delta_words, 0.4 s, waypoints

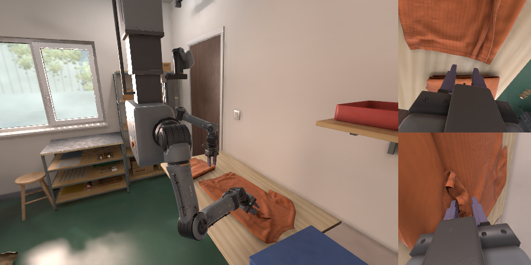R 313 750 969, 56 74 36, 63 -67 40, 35. L 88 645 1373, 0 100 -1, -84 -1 -54, 38. Base. Camera 1587, 0 27 96, 100 2 0

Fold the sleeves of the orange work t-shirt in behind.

R right 0 close 35 L right 0 B500500500
